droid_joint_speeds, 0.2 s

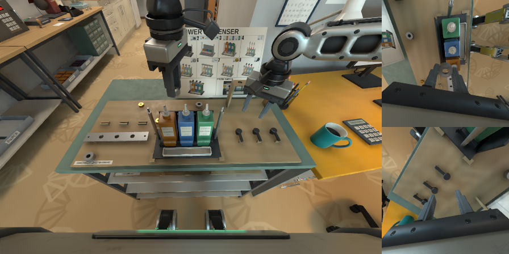R joints 112 48 -116 107 101 -77 -91, 428 -215 122, 0 0 -100, 57 82 0, 47. L joints 133 16 -122 97 131 -72 136, 409 46 229, 0 0 -100, -95 30 0, 31. Torso joints 388. Base. Head 0 52. Camera 115 0 434, 62 0 -79, 0 -100 0

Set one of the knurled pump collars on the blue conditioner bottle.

[0.00, 0.01, 0.00, 0.01, 0.00, 0.00, 0.01, 0.57, 0.00, -0.30, -0.01, 0.26, -0.02, 0.36, 0.78, 0.82, 0.000, 0.000, 0.000, 0.00, 0.00, 0.00]
